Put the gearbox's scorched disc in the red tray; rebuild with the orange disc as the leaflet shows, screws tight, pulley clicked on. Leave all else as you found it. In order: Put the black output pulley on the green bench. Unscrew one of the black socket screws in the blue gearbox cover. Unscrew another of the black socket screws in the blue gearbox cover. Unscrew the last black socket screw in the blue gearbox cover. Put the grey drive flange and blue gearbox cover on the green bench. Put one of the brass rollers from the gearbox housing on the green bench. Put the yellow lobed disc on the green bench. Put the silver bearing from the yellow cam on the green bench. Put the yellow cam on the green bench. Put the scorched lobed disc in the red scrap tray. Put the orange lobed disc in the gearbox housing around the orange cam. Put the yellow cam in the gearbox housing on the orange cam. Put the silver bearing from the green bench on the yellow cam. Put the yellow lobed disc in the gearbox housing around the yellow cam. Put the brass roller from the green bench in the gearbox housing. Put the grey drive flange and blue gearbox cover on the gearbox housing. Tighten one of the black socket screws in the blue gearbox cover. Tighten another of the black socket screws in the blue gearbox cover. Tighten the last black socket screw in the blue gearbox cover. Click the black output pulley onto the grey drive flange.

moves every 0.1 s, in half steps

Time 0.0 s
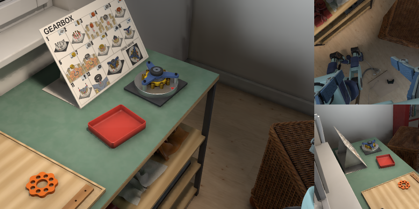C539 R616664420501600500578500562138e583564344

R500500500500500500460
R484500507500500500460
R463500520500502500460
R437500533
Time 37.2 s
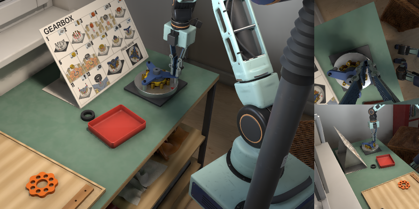C539 R528704549500600500580500440008e543586476

R500498502502386500500
R500498502502384502500
R500498502500384502500
R498498502500388500500
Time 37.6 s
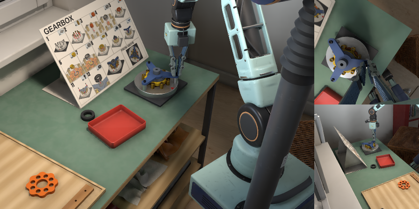C539 R529704549500600500594500533008e550585479

R498498502502386500500
R498498502502386502500
R498498502500384502500
R498498500500386500500
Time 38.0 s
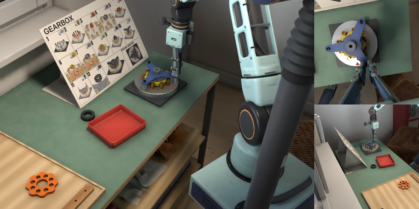C539 R529704549500600500536500593008e556585481

R498498500500384500500
R498498500500386502500
R498498500500386502500
R498498500500386502500
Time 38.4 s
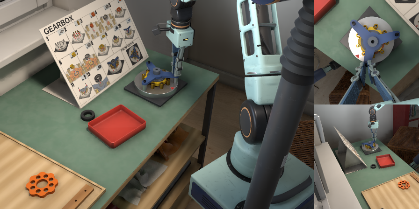C539 R529704549500600500452500588008e563586484

R498498498500386500500
R500498498500384500500
R500498498500402502500
R500498498500448502500
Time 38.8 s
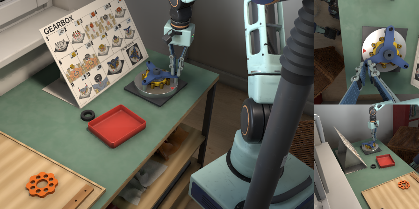C539 R528704549501600500405501531008e569587486

hold
hold
R500500498498500500514
R500500498498500500506
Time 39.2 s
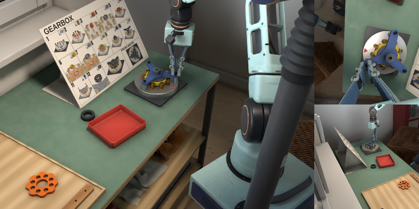C539 R528704549500600500402500518009e569587486

hold
hold
R500500500500504500500
R500500500500540500500
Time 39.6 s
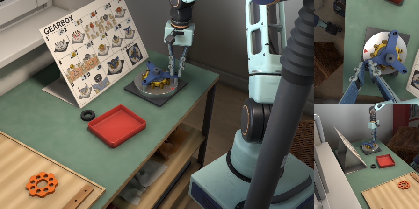C539 R528704549500600500402500519014e569588486

R500500500500586500500
R500500500500608500500
R500500500500614500500
R500500500500614500500
